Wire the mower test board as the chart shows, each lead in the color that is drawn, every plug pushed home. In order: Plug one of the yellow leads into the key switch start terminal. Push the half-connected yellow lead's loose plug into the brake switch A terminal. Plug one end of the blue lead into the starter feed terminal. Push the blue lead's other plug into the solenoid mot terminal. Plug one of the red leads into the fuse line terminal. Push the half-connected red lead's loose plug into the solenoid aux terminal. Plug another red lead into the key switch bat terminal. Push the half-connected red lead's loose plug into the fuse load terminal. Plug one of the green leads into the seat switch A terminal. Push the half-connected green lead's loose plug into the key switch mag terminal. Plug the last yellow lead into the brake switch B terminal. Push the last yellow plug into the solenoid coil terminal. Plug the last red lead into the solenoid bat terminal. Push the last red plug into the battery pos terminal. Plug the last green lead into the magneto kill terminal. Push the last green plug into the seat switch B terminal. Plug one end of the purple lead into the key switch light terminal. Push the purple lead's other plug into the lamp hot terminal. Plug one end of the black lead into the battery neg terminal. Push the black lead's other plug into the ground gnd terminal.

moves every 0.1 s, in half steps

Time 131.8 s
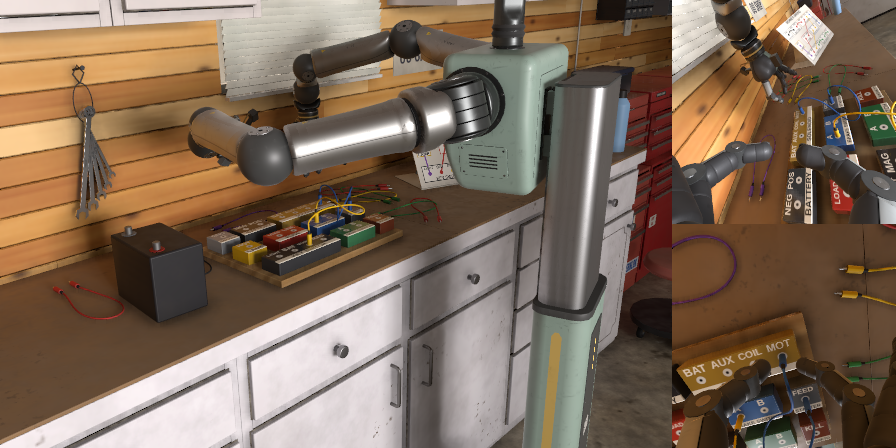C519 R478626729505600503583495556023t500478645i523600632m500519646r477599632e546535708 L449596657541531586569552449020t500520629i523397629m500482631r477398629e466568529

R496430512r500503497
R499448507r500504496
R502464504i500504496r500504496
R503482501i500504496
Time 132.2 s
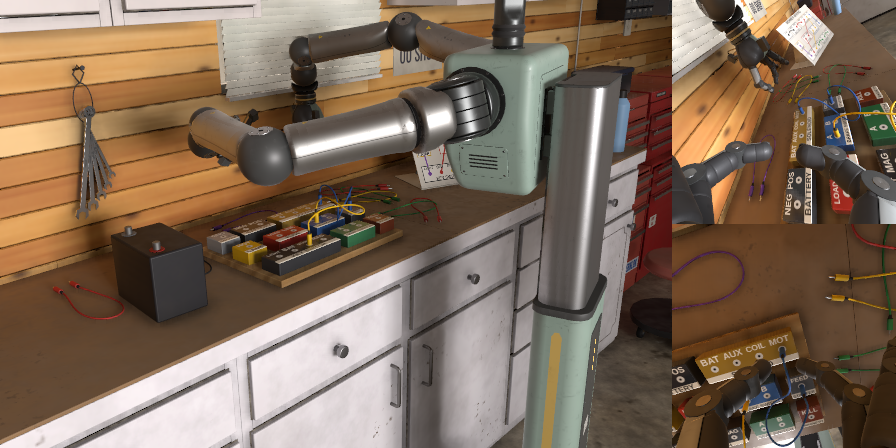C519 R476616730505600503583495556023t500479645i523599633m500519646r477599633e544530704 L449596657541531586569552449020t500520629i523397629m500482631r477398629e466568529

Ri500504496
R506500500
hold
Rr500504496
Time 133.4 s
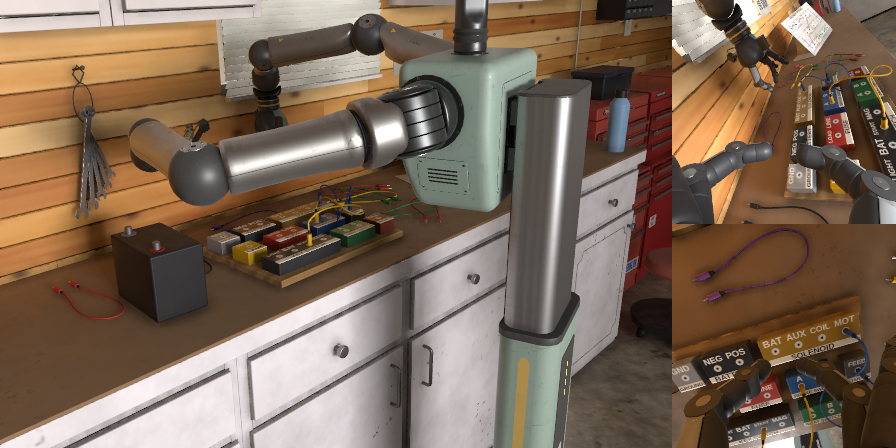C519 R451616704505600503583494556023t500479645i523598634m500519646r477598633e521530681 L423597630540531586569552449020t500520629i523397629m500482631r477398629e443568505

Ri500504496 B510540501
Rr500504496 B507527501
B503513500
hold
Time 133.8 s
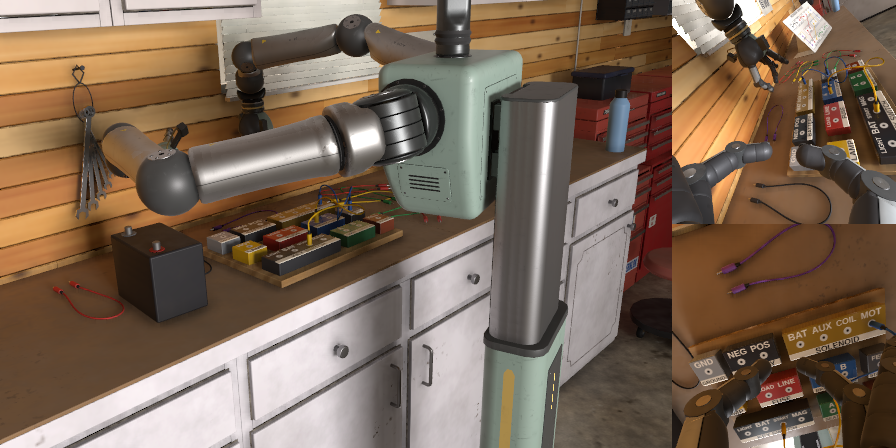C519 R443616697505600503582494556023t500479645i523597634m500519646r477599633e512530672 L416597623540531586569552449020t500520629i523397629m500482631r477398629e434568496

Ri500504497
hold
Rr500504496
Ri500504496
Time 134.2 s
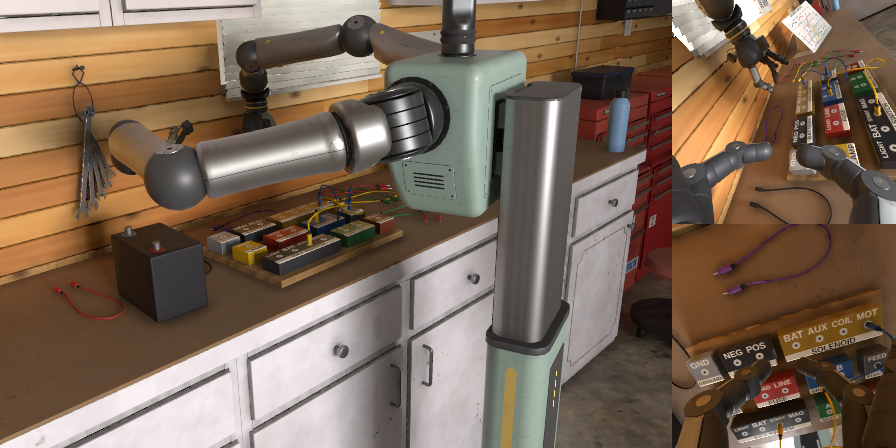C519 R445616698505600503583495556023t500479645i523599632m500519646r477598633e512530671 L418596625540532586569552449020t500520629i523397629m500482631r477398629e435568496

hold
Ri500504497
Ri500503498r500504496
Ri500504497
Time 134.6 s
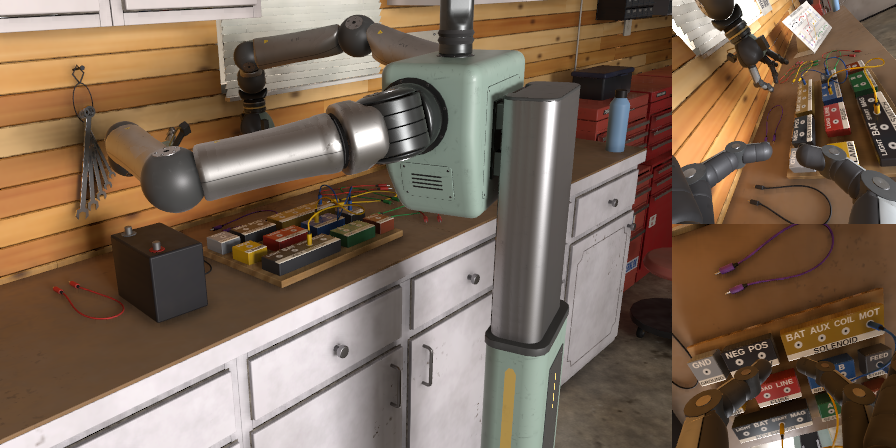C519 R444616697505600503583494556023t500479645i523602630m500519646r477598633e512530671 L417596623540531586569552449020t500520629i523397629m500482631r477398629e434568496

Ri500501499 Lt500499500m500501500
L496490495497504499500t500496500m500505500
Rr500504496 L486480486494508500500t500495500
Rr500506494 L476470478487516499500m500505500
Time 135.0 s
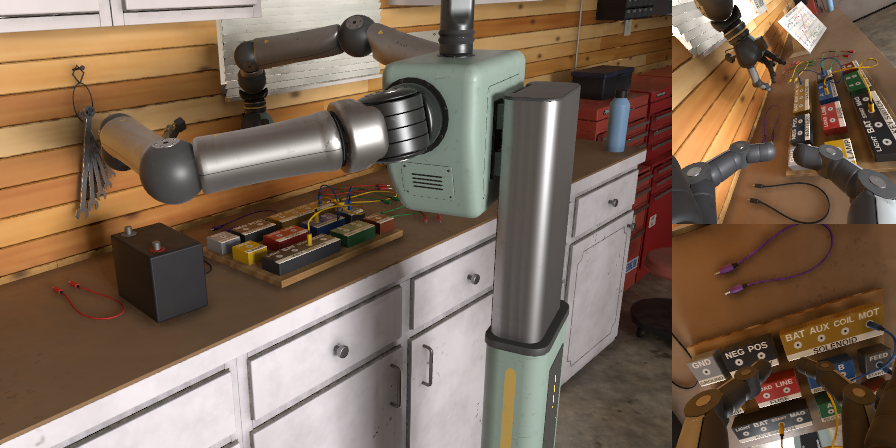C519 R444616698505600503583494556023t500479645i523602629m500519646r477598633e512530671 L415594622544534583566550444013t500516629i523397629m500486631r477398629e434566497

L466460469481522497500t500496500m500505500
L460462466480522498500t500497500
Rr500504496 L463474468480520499500t500499500m500501500
L463480468480516499500t500498498i500502502m500505497r500501501
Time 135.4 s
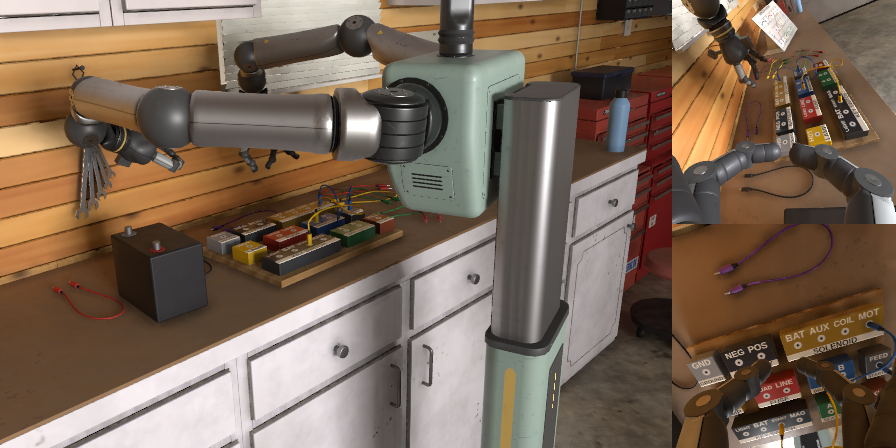C519 R444616698505600503583494556023t500479645i523602629m500519646r477599632e512530671 L406588614557544569557539428007t500514629i523397629m500490631r477398629e431548512

R506498498 L460490465480512499500t500498500i500500501m500500499r500499500
L450506456477510501500t500498499i500501501m500504498r500501501
L444526447473506502500t500499500i500500499m500498501r500500499
Rr500504496 L440550442470500506500
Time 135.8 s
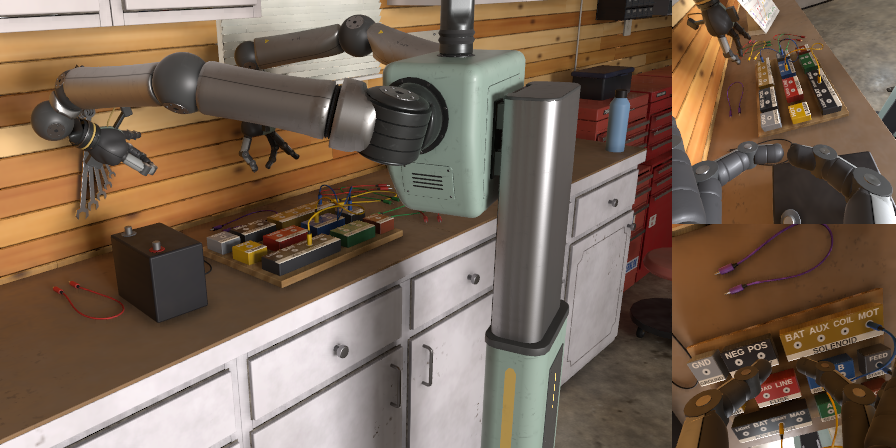C519 R444616698505600503583494556023t500479645i523602629m500519646r477598633e512530671 L395590605560554559553528420003t500512629i523399631m500492629r477399631e433537531

L440576438471490509500i500497497m500498501r500497497
L443598439475482512500r500498498
L449608443480476515500i500496496
Rr500504496 L455616447483470516500i500496496
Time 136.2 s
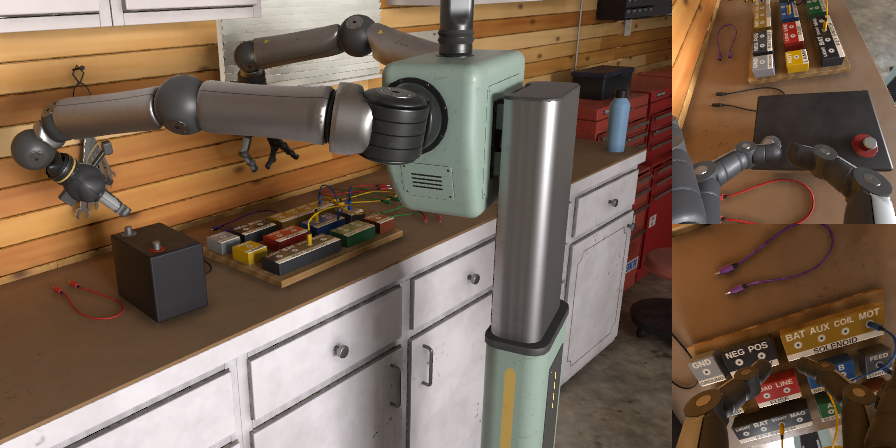C519 R444616698505600503583494556023t500479645i523602629m500519646r477598633e512530671 L380614592546570554563517424004t500512629i523400632m500490630r477402633e433547534

L459618452487466516500
L463622457490466517500r500498498e492560460
L470622463492468516500e495562457
Rr500504496 L477614470495474513500
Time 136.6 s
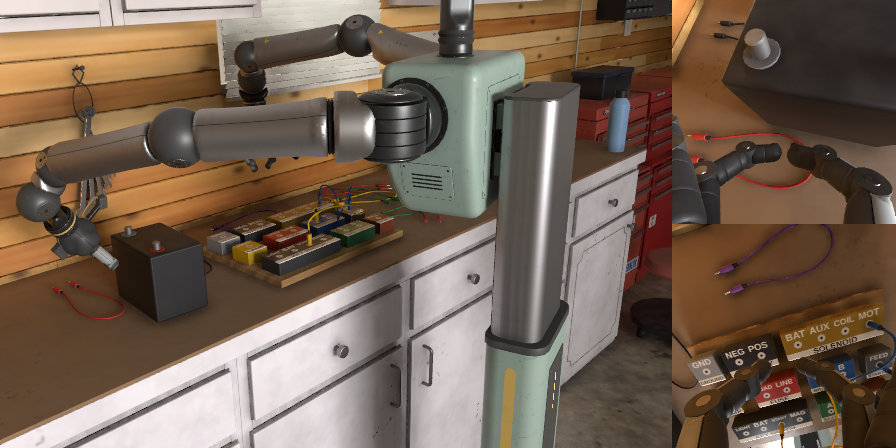C519 R444616698505600503583494556023t500479645i523602629m500519646r477598633e512530671 L372638584527577557576519438004t500512629i523401632m500490630r477403634e431559525

L482606477496478512500r500495495
Rr500506494 L489592485497484510500r500494495
L496576491
L502552499499496503500r500497497
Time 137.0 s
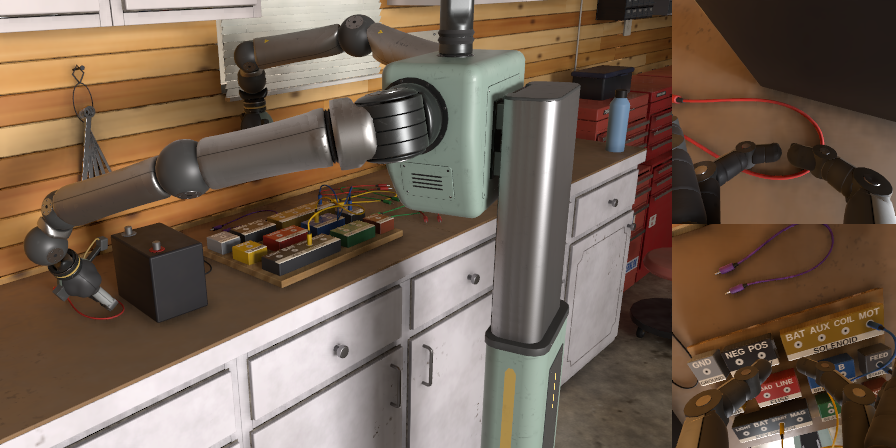C519 R444616697505600503583494556023t500479645i523602629m500519646r477599632e512530671 L367660580516580558582523447004t500512629i523401632m500490630r477399631e433572525

Rr500504496 L505532502r500498498
L506516500
L508508499
L506502500r500499499
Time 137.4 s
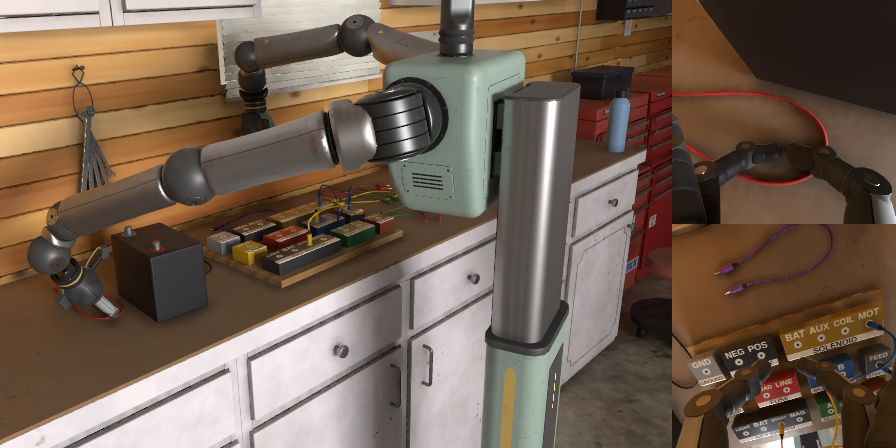C519 R444616698505600503583494556023t500479645i523602629m500519646r477599633e512530671 L367664580515580558582523448004t500512628i523401632m500490630r477398630e434576528

Lt500500501
Rr500504496
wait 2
L506500500
Rr500504496 L506498500
hold
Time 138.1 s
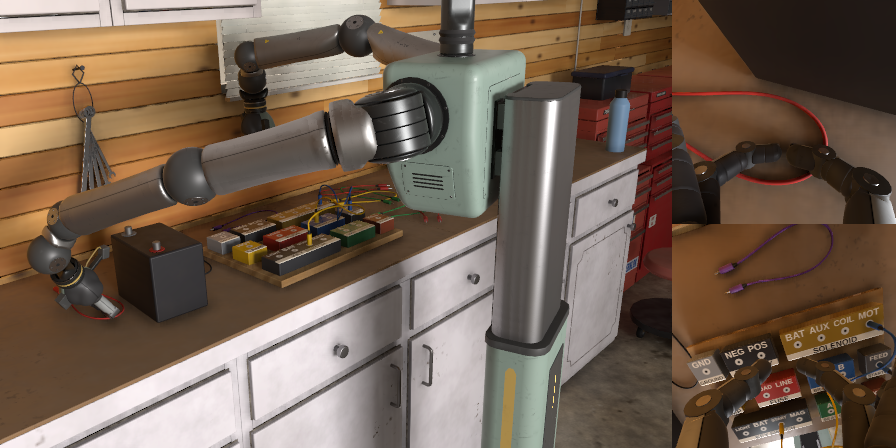C519 R444616698505600503583494556023t500479645i523602629m500519646r477598633e512530671 L367664580515580558582523448004t500511629i523401632m500490630r477398629e434576528

L507498497
L509498490t500500501
Rr500504496 L510500481t500501501
Rr500506494 L513498464
